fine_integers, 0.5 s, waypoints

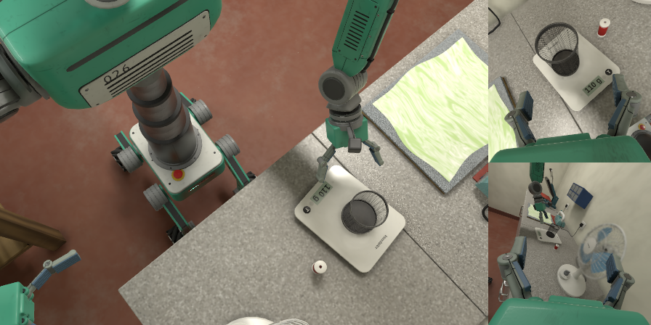R 432 -324 1197, 36 93 -7, 88 -32 35, 116. L 515 223 985, 61 -22 -76, -34 -94 0, 116. Camera 598 -127 1917, -25 18 -95, 60 80 0
43229,-32392,119698,-13961,-13782,-16703,11600,51466,22284,98541,27938,-4947,10374,11564

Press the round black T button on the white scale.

43240,-32373,119696,-13964,-13796,-16703,11600,51617,20389,97757,27844,-5727,10295,7568
